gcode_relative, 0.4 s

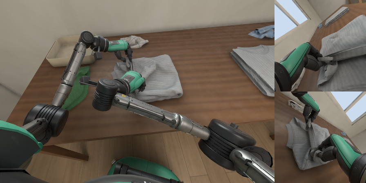R 429 131 863, 26 -5 -96, 94 -20 27, 1, tips 14 34 124, 20 51 126, 2 50 126, -12 47 121, -28 48 109. L 607 204 864, 22 -29 -93, -54 76 -37, 1, tips 14 -32 124, 20 -49 125, 2 -48 126, -12 -47 122, -28 -49 110. Base. Head 15 45. Camera 148 21 1250, 56 18 -81, 26 -97 -4

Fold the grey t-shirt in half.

T1 G91 G1 X-0.7 Y1.3 Z-2.9 A-0.1 B-0.1 C-0.3 S0.0
T2 G91 G1 X-0.6 Y1.1 Z-2.9 A0.0 B-0.1 C-0.2 S0.0
